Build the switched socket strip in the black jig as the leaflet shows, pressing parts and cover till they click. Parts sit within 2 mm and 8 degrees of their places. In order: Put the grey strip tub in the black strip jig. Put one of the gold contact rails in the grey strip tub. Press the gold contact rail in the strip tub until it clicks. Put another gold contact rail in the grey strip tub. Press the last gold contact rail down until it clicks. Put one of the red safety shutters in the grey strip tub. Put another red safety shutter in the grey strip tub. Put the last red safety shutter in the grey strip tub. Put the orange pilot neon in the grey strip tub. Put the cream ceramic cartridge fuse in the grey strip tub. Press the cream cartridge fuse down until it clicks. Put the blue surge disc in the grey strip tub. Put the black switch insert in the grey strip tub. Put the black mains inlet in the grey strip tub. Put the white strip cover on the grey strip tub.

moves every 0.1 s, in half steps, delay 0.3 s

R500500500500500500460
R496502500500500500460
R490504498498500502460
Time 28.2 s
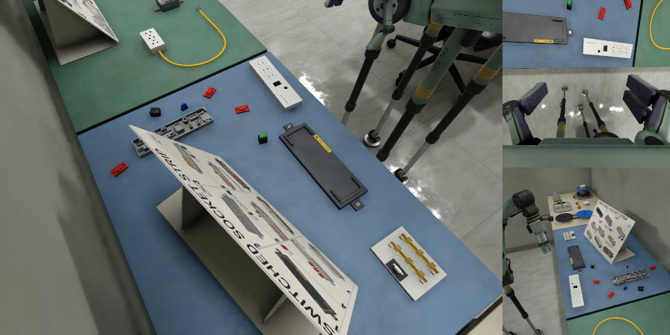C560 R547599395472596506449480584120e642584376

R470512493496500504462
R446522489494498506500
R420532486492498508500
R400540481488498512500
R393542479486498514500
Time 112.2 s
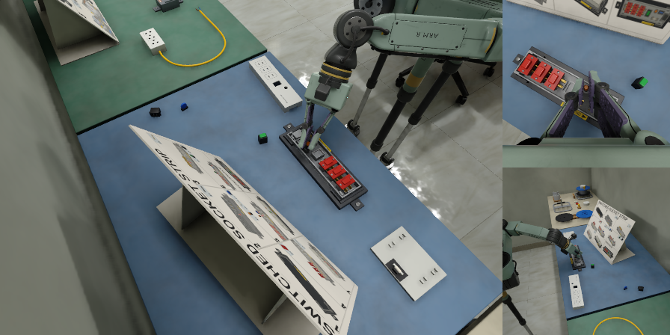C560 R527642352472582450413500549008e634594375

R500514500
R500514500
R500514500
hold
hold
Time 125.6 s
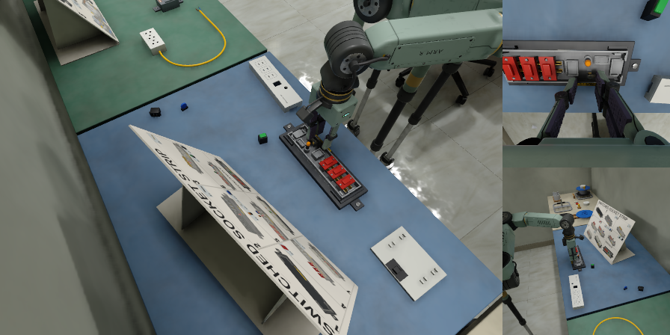C560 R535644356500600500448500585031e624583372

R500512500
R500516500
R500520500
R500524498
hold
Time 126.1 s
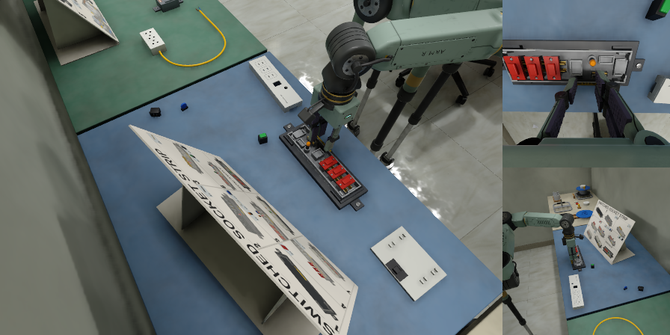C560 R536644355500600499448501585031e625583372

hold
R504512494
R504502494
hold
R502504498
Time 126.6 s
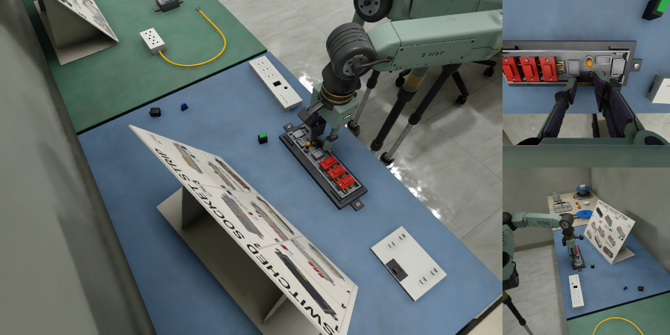C560 R536645356499600500448499585031e625584372

hold
hold
R500500498
R500496500
R496494508
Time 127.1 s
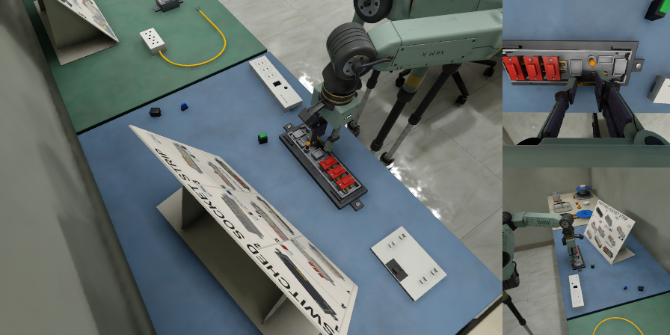C560 R536644355500600500448500585031e625583372

R492498516
R492504512
R496508504
R500510500
R502514500
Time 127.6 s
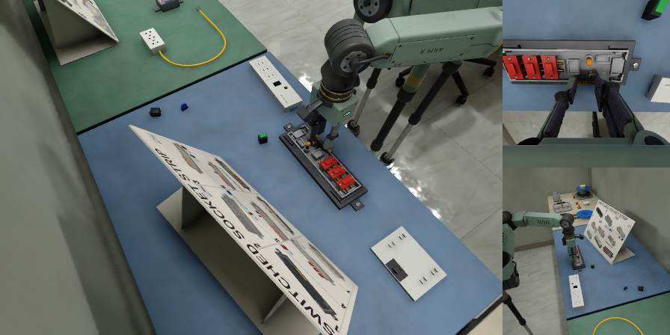C560 R535644356501600500448501585031e624582372

R502516500
R502520498
R502520498
R502518496
R504510496
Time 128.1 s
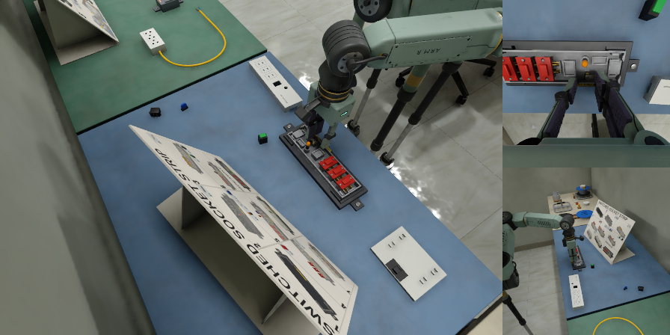C560 R535645357500600499448500585031e624583372

R504500496
hold
R502500498
hold
R500502500
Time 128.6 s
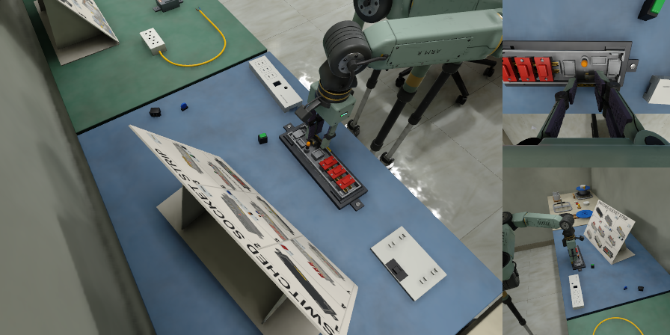C560 R535645357500600500448500585031e624583372

hold
R502498500
R502494498
R504494496
R504498494
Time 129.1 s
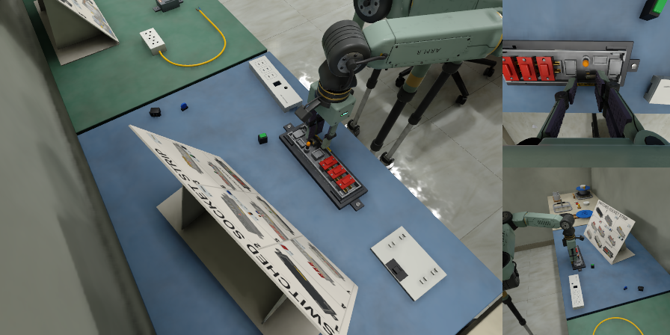C560 R535645357501600500448501585031e624583372

R502504494
R500510496
R500512500
R500516500
R500520500
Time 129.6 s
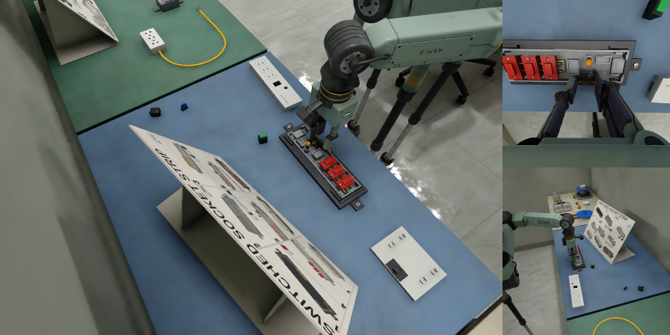C560 R536644356501600500448501585031e624583372

R500522500
R502522498
hold
hold
R504522492
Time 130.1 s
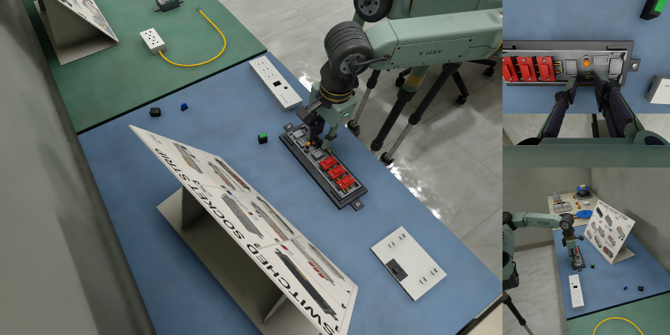C560 R535645357499600500448500585031e624583372

R506524492
R506526490
R506528490
hold
R506528490
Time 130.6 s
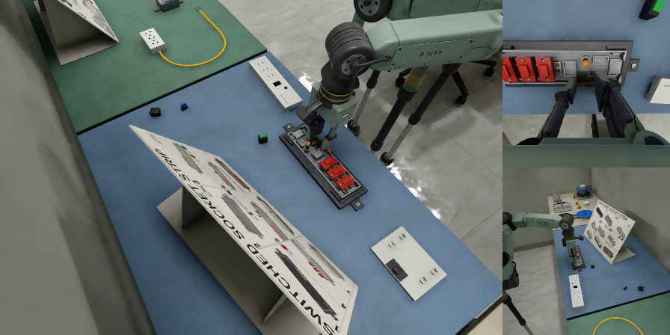C560 R535645357498600500448499586031e625584372

hold
hold
R506518492
R504510492
R504502494
R502494498
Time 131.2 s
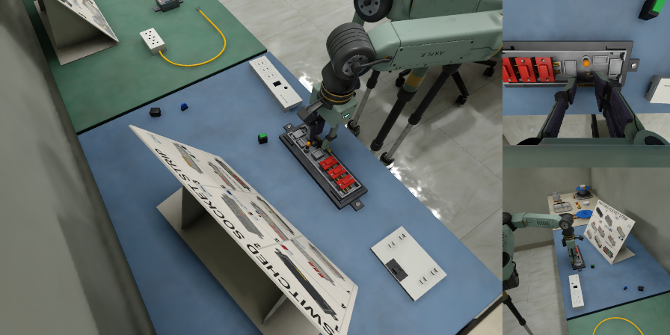C560 R535645357498600501448498586032e625585372

R496490504
R490488510
R486492514
R484498516
R488500512
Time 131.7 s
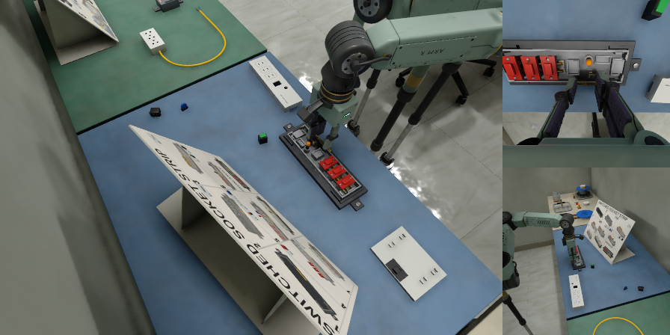C560 R535644356500600500448500585031e624583372

hold
hold
hold
hold
R500502500500500500469
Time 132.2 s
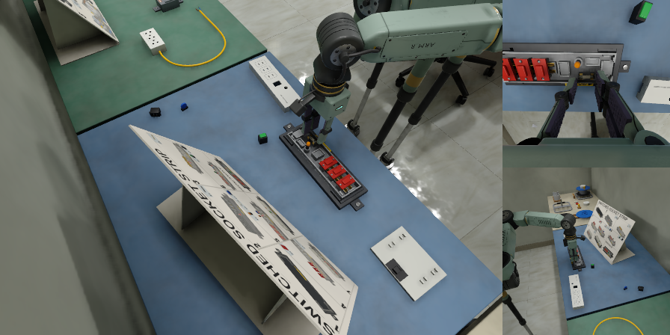C560 R532643359501600499448501585031e621581371

hold
R500500500
hold
hold
hold
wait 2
